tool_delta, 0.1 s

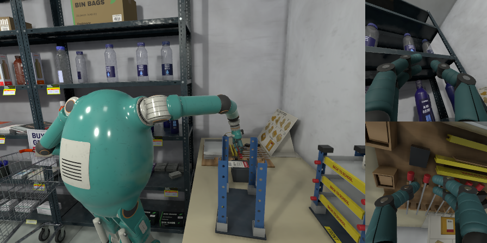R 354 471 1244, 22 97 6, -14 -3 99, 22, tips 0 -20 146, 12 19 147, -12 19 147. L -413 218 1291, 47 -83 31, 82 27 -50, 15, tips 0 17 145, 12 -15 146, -12 -15 146. Base. Camera 539, -1 21 98, 100 3 0

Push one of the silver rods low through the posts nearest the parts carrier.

R498493507512502497499t500500500i500500500m500499500 L500500500500500500501t500500500i500500500m500500500 B500500500
